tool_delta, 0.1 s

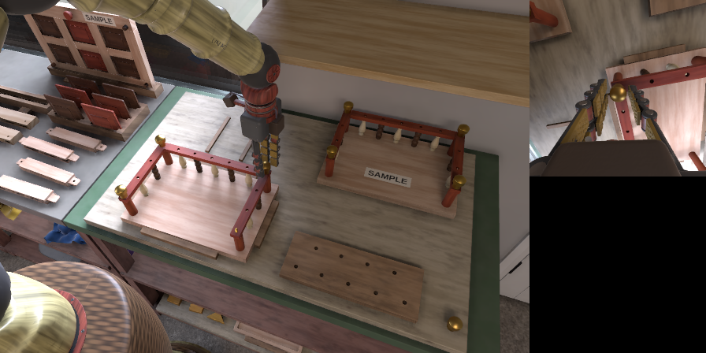R -32 675 591, 0 100 0, -51 0 -86, 35. Camera 1623, -4 77 63, 100 5 0

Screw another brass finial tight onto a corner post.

R500501500501500445500
